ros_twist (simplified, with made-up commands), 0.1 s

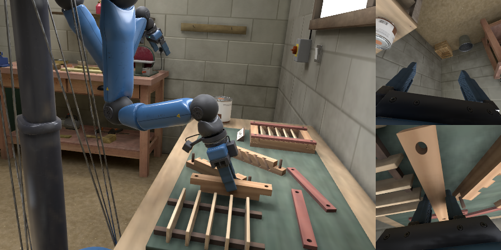R 227 -573 996, 26 -32 -91, 78 63 0, 32. L 591 312 1287, 62 12 -78, -4 99 12, 94. Base. Camera -356 -1059 1388, 62 73 -30, 77 -63 6

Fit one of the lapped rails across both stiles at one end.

right_twist: {linear: {x: 0.053, y: -0.001, z: 0.154}, angular: {x: -0.01, y: 0.01, z: 0.32}}
right_gripper: {position: 0.022}
left_twist: {linear: {x: 0.000, y: 0.000, z: 0.000}, angular: {x: 0.00, y: 0.00, z: 0.00}}
left_gripper: {position: 0.094}
cmd_vel: {linear: {x: 0.000, y: 0.000}, angular: {z: 0.00}}
